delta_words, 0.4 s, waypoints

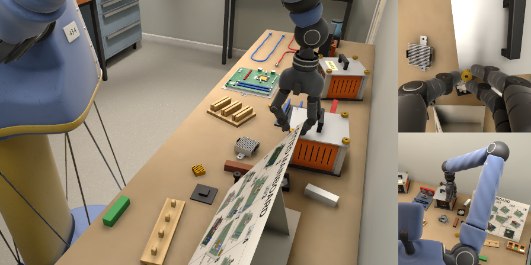R 262 524 783, 0 100 0, 89 0 -46, 10, tips 0 -17 176, 15 19 178, -15 12 179. Base. Camera 662, 0 57 82, 100 -1 0

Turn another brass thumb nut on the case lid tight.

R left 1 away 1 tipaway 0 close 10t500524488i500481492m500480490 B500500500
